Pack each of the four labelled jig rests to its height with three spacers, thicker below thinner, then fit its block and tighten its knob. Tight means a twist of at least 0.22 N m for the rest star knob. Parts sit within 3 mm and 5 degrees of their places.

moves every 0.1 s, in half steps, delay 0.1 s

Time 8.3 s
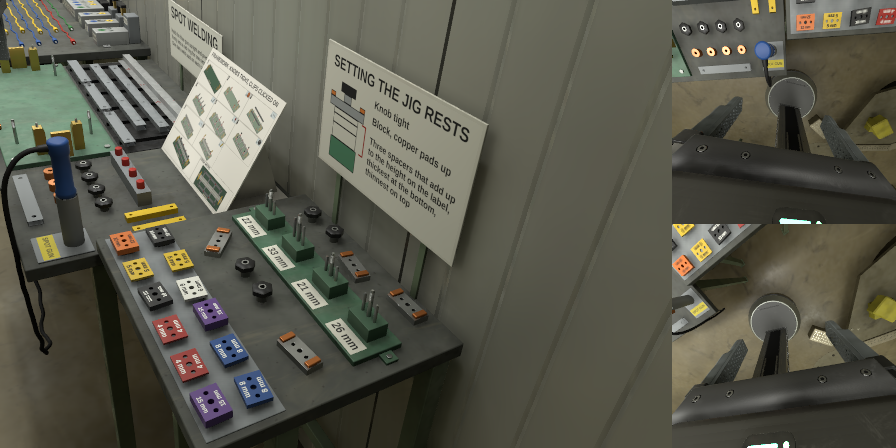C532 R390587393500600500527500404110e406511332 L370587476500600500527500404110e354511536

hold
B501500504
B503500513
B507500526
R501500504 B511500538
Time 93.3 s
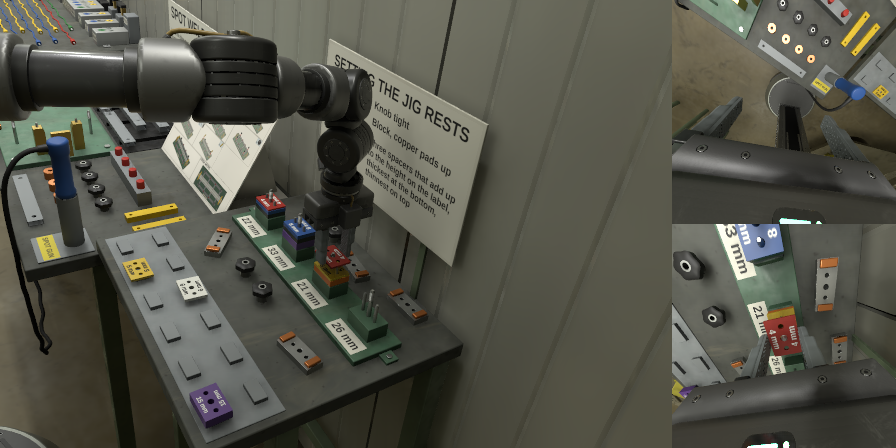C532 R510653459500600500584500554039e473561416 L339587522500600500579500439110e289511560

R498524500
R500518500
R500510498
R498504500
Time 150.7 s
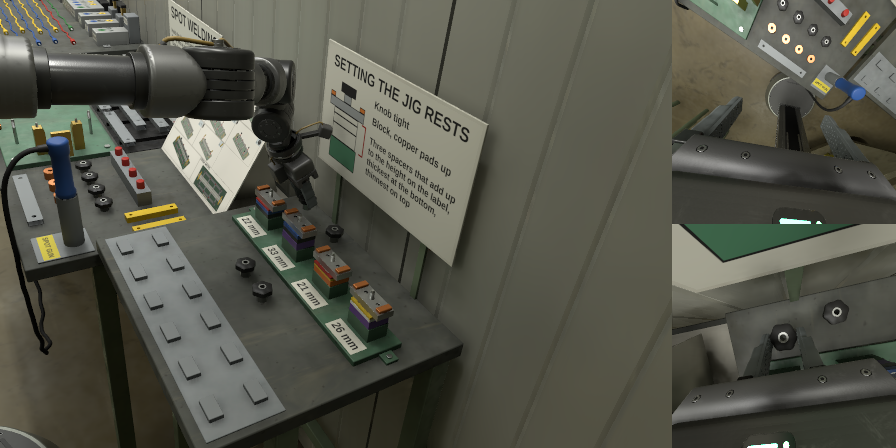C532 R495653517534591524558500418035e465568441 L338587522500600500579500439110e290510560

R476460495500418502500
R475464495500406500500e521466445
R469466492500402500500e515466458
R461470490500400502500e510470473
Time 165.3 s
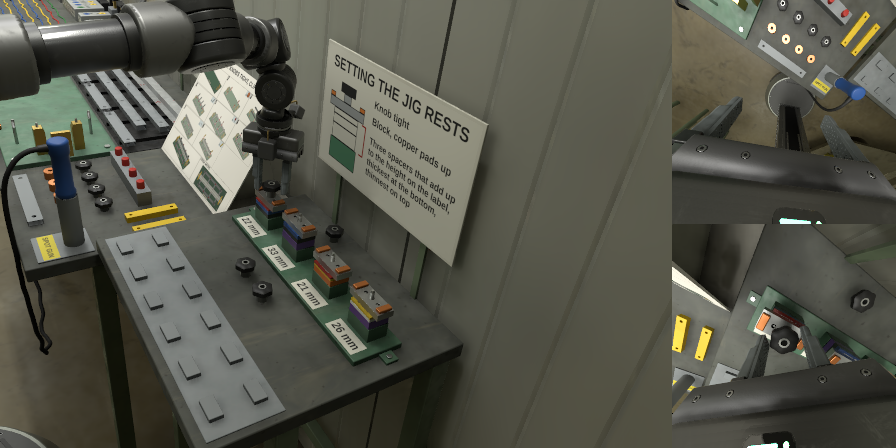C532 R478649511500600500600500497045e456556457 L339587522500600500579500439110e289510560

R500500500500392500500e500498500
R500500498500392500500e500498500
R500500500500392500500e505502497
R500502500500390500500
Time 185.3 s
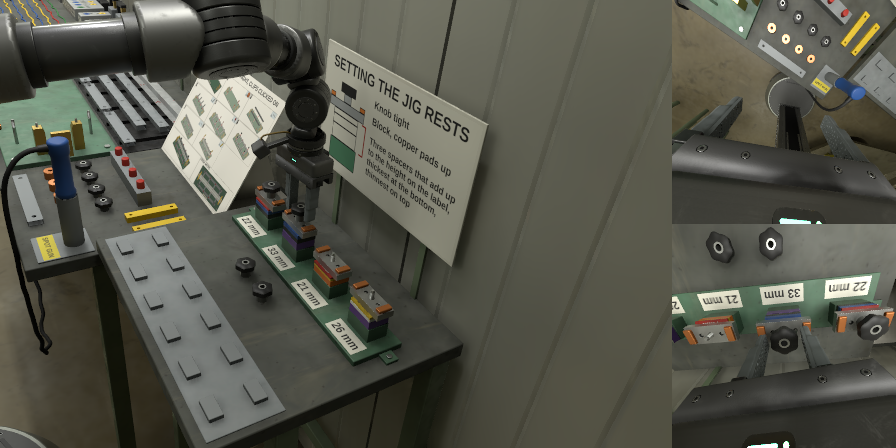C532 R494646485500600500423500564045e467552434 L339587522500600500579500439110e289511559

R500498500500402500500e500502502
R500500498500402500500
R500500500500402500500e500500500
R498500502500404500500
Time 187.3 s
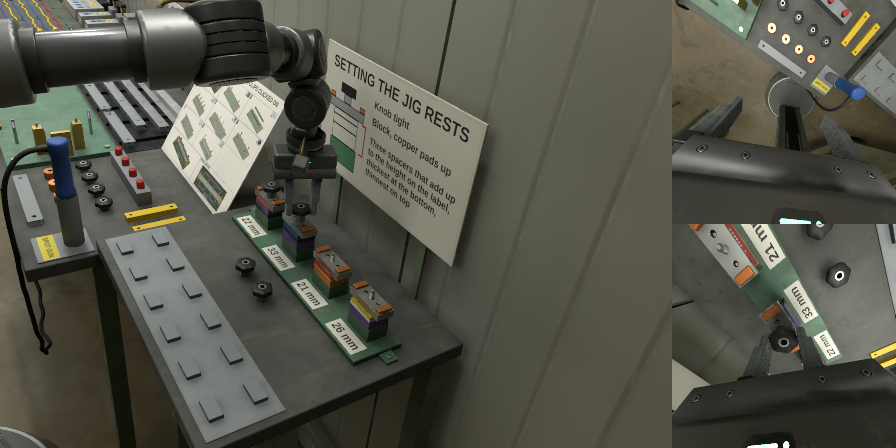C532 R494646485501600500401501511035e468556434 L339587522500600500579500439110e289511559

R498500500500606500500e503508496
R498500500502606500500e500498498
R498500500502604500500
R498500500500604500500e500498500
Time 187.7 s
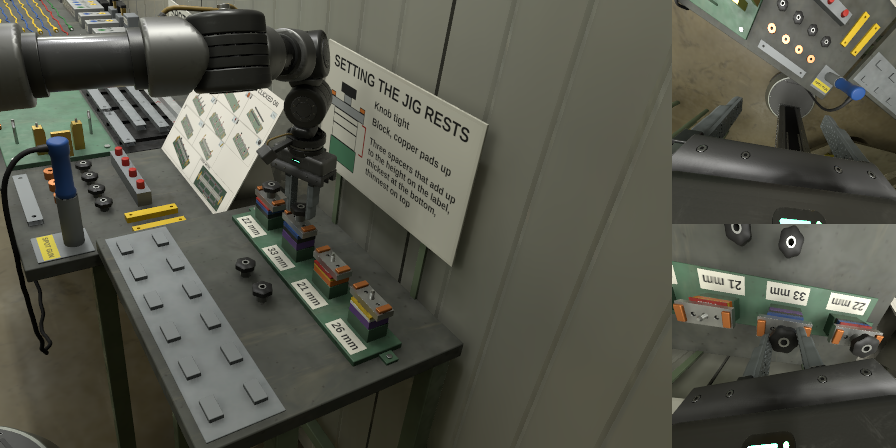C532 R494646485501600500431500573035e468558433 L339587522500600500579500439110e289510560

R498500500500604500500
R498500500502604500500e501498496
R498500500502606500500
R498500500500606500500e503500496
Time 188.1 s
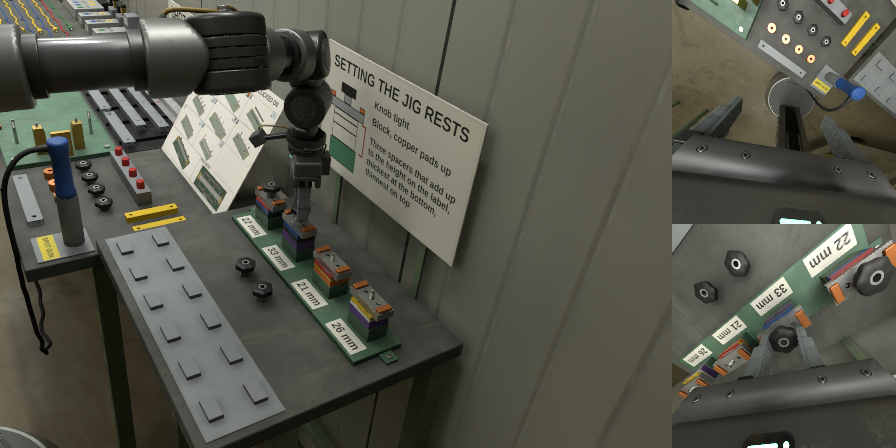C532 R494646485500600500504500600035e468558433 L339587522500600500579500439110e289511559

R498500500502604500500e500494498
R498500500502604500500
R498500502502606500500e498502500
R498500502502604500500
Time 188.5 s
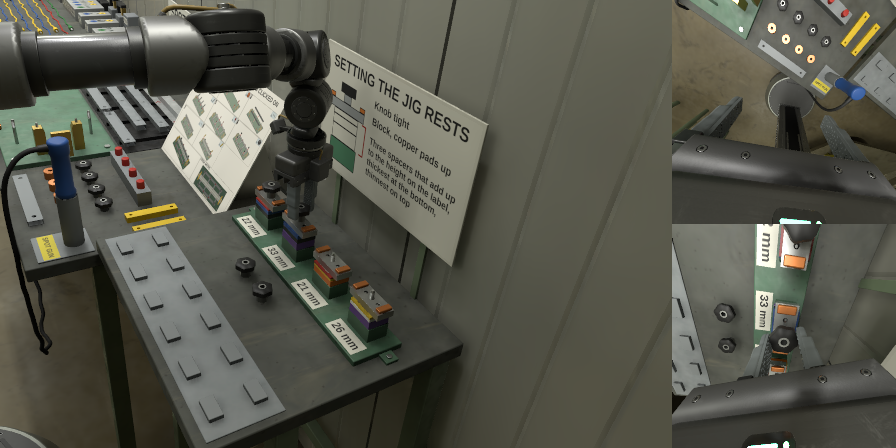C532 R494646485500600500581500558035e468557433 L339587522500600500579500439110e289510560

R498500502502604500500e501498496
R498500502500606500500
R498500502500606500500e500496500
R500500500500604498500
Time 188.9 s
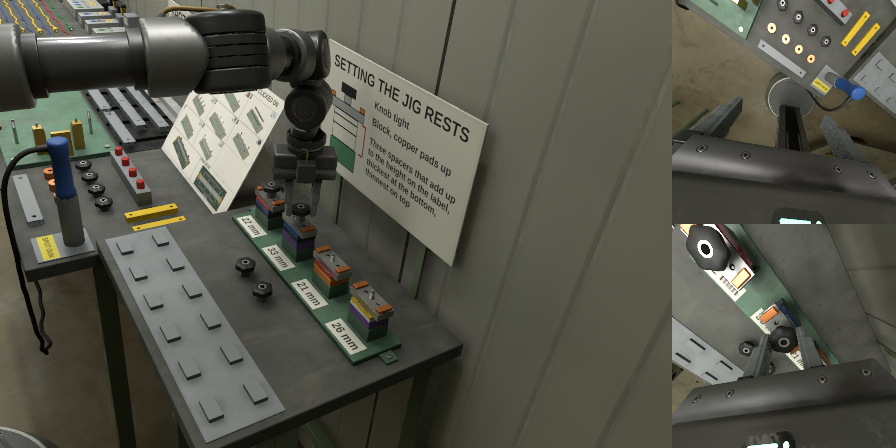C532 R494646485500600500600500492035e468557433 L339587522500600500579500439110e289511559

R500500500500604500500e500500500
R500500500500606500500e500496500
R500500500500596498500
R500500500500576498514e500502498
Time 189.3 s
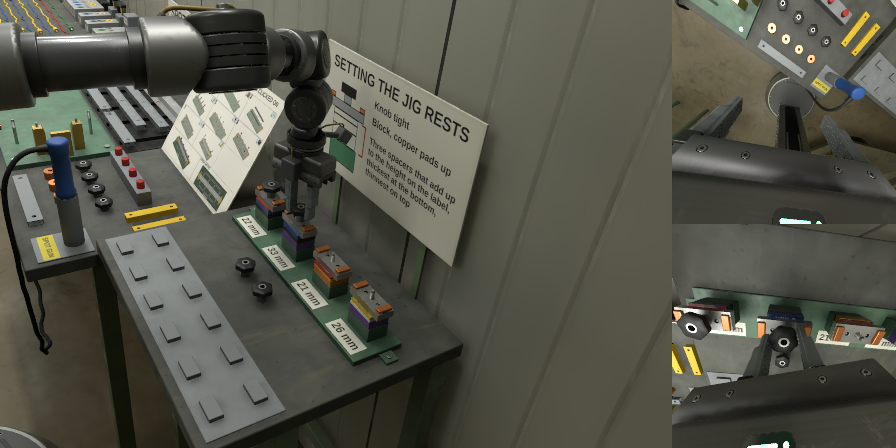C532 R494646485500600500559500419035e468558433 L339587522500600500579500439110e289510559

R500500500500514500510
R500500500500448500500
R500500500500412498500
R500498502500396498500
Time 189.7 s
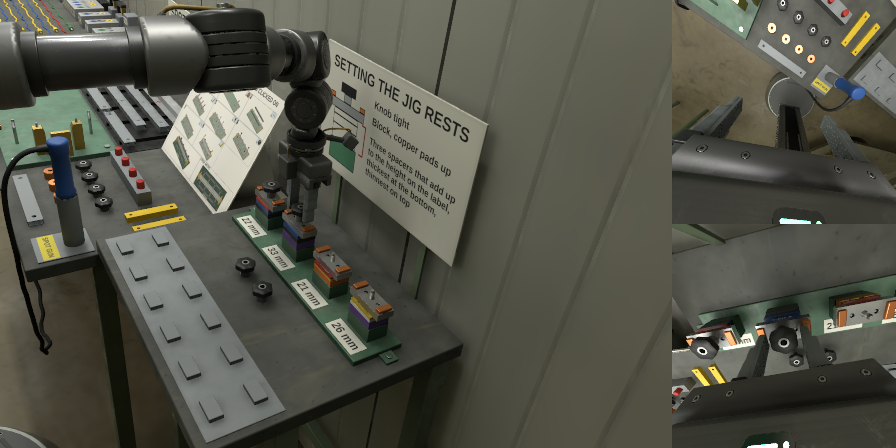C532 R494646485500600500569500428045e468556433 L339587522500600500579500439110e289510560

R500500500500392500500e494476509
R500500500500392500500
R500498498500390500500e497490504
R498498500500392500500e500502500
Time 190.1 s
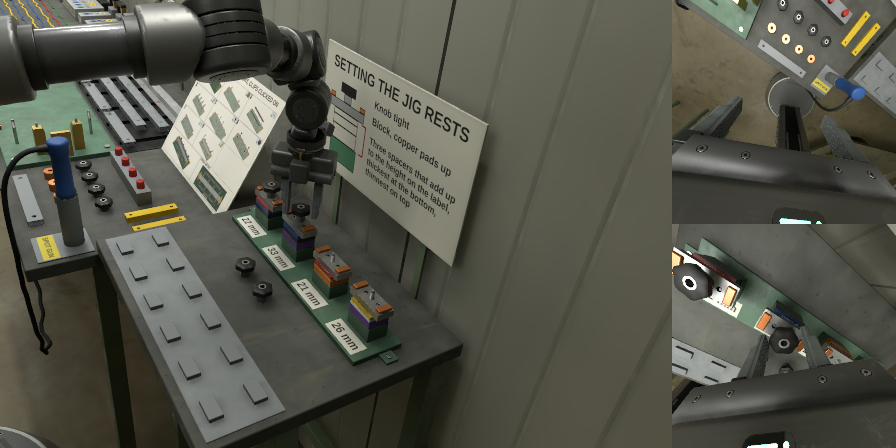C532 R494646485500600500599500512045e467552435 L339587522500600500579500439110e289511559

R500500500500390500500e500502500
R500500500500390498500e500500502
R500500500500392498500e500500502
R500500500500392500500e500500502
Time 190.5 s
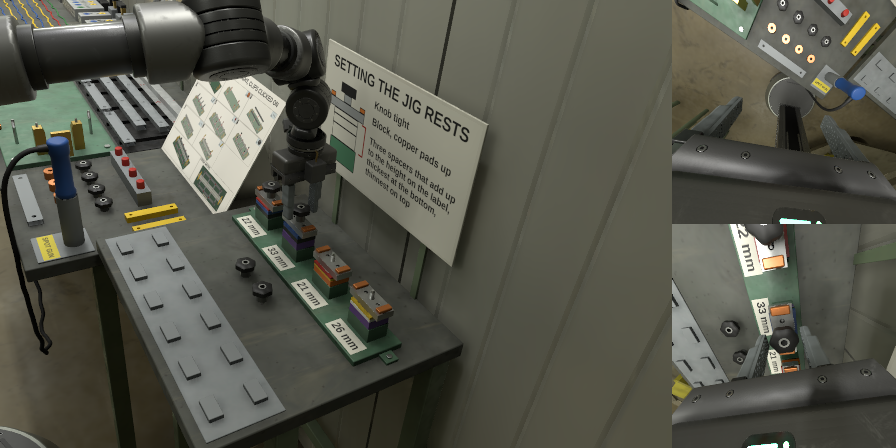C532 R494646485500600500566500575045e467552434 L339587522500600500579500439110e289511559

R500498500500392500500e500502502
R500500500500390500500e503506496
R498500500500390500500
R500500500500392500500e500498498
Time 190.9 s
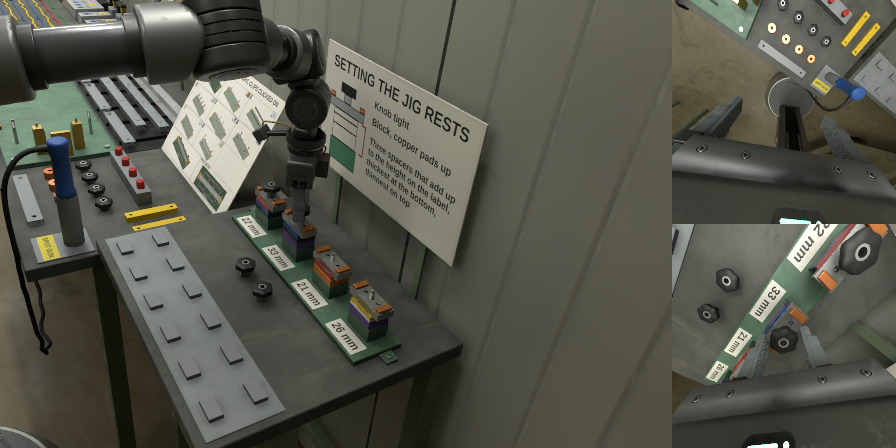C532 R494646485500600500489500599045e467552435 L339587522500600500579500439110e289510560

R500500500500390500500e500504498
R500500498500390500500
R500498500500392498500e500500502 L500498500
R498500500500392498500
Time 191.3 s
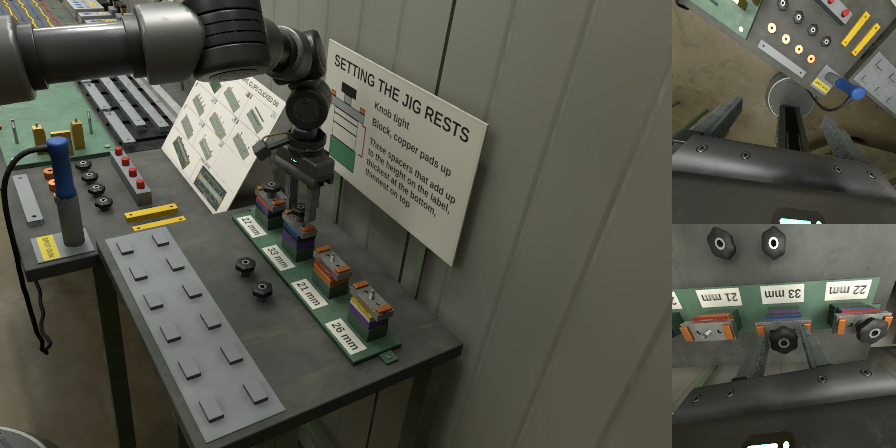C532 R494646485500600500419500559045e467552435 L339587522500600500579500439110e289511559

R498500500500392500500e500500502
R500500500500390500500e500504502
R500500500500392500500e500502502
R500500500500394500500e500500502
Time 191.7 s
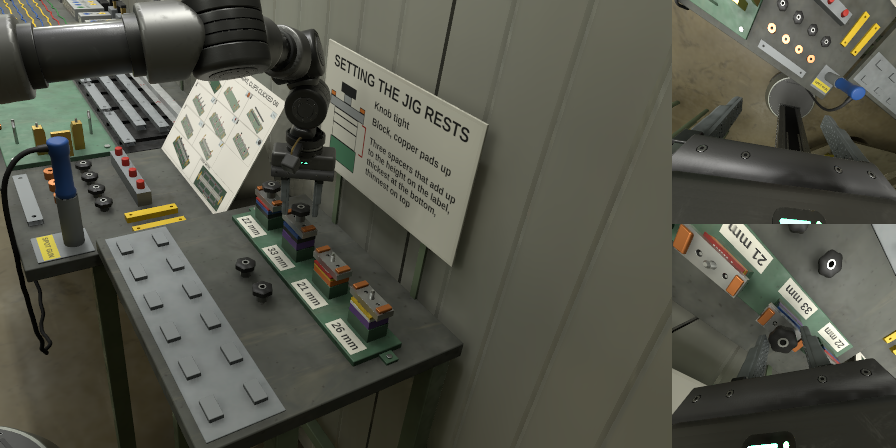C532 R494646485500600500402500480045e467552434 L339587522500600500579500439110e289511559

R500498500500402500500
R500500500500424500478
R500498500500488500500
R500498500500552500500
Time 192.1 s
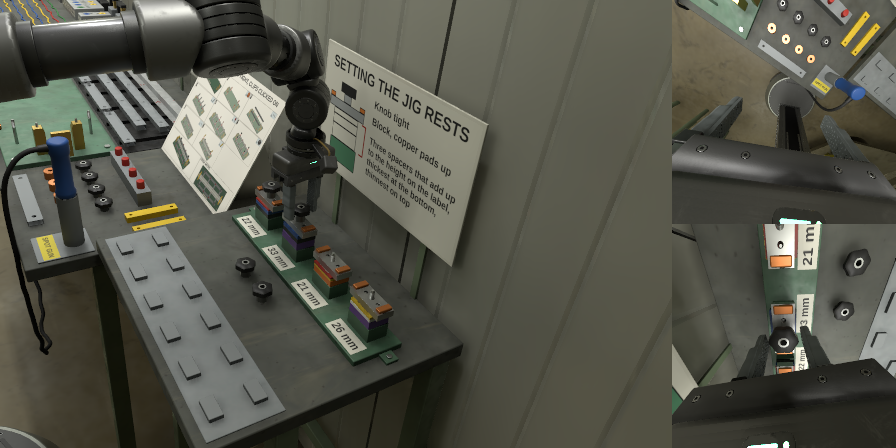C532 R494646485500600500432500427045e467551435 L339587522500600500579500439110e289510559

R500500498500588500500
R500502498500604500500
R500502498500608500500
R498502498500608500500
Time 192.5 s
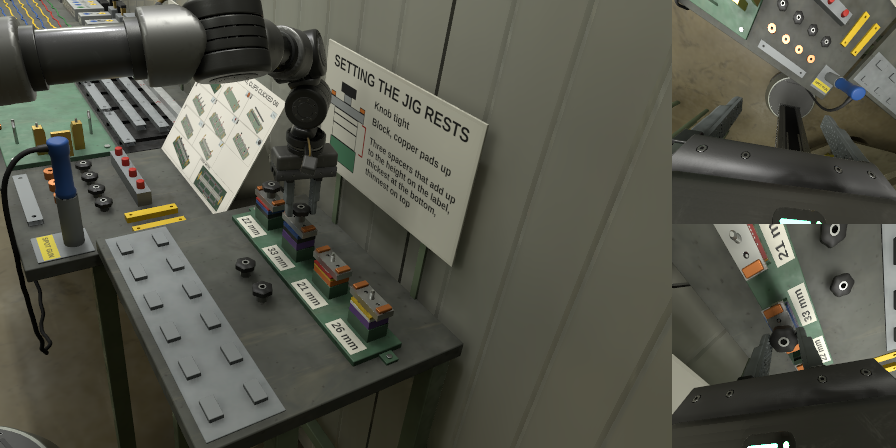C532 R494646485500600500401500486034e468555434 L339587522500600500579500439110e289510559

R498502498500610500500
R498502498500610500500e503508495
R498502498500610500500e500496500
R498502500500608500500
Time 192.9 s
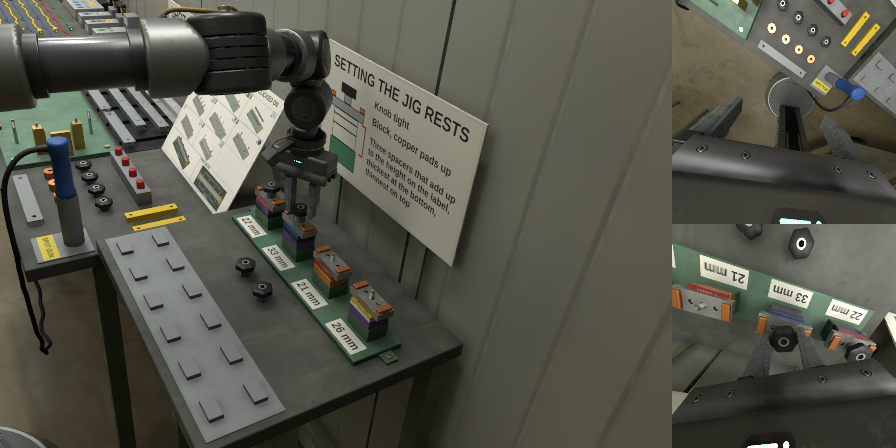C532 R494646485500600500423500564034e468557434 L339587522500600500579500439110e289510559

R498502500500610500500e500498500
R498502500500610500500
R496502499500608500500e503502495
R496502499500608500500e503498495
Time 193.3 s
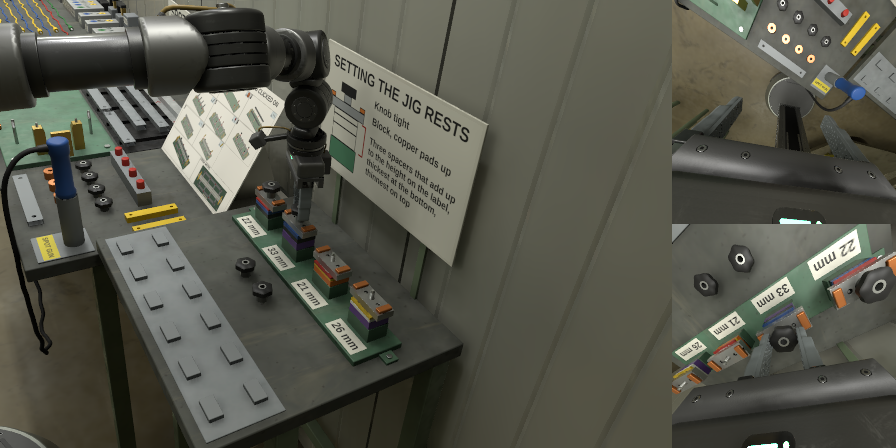C532 R494646485500600500507500600034e468557433 L339587522500600500579500439110e289510559

R498502500500606500500e503500496
R498502500500608500500e500498500
R498502502500608500500
R498502502500608500500e503504496
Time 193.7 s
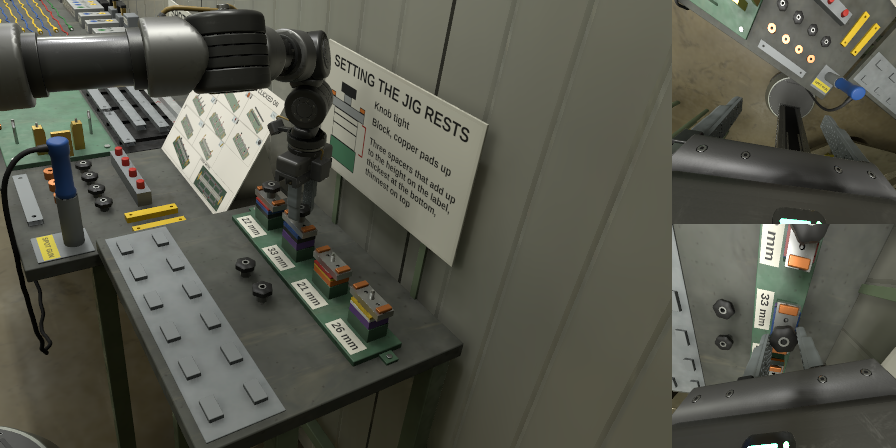C532 R494646485500600500571500571034e468558434 L339587522500600500579500439110e289511559

R498502502502610500500e501496496
R498502502500608500500
R498502502500608500500e500502500
R500502502500608500500
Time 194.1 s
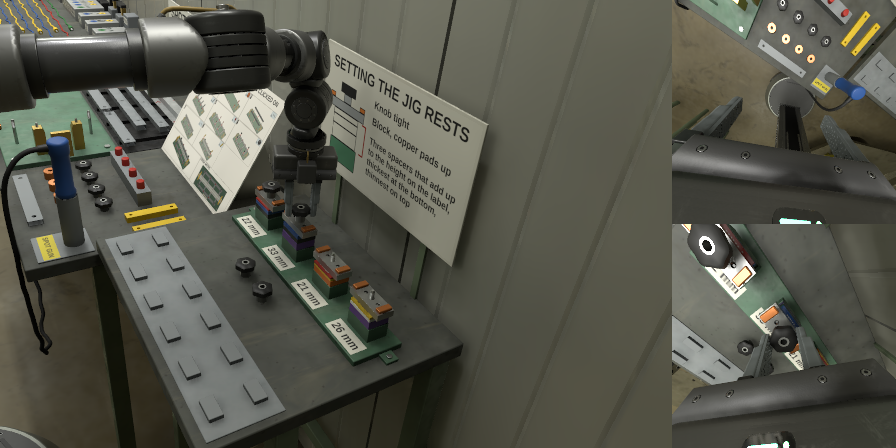C532 R494646485500600500599500485034e468558433 L339586522500600500579500439110e289511559

R500502502500610500500e503498496
R500502502500606498500e500494498
R500502502500596498500e500494498
R500502502500582500500
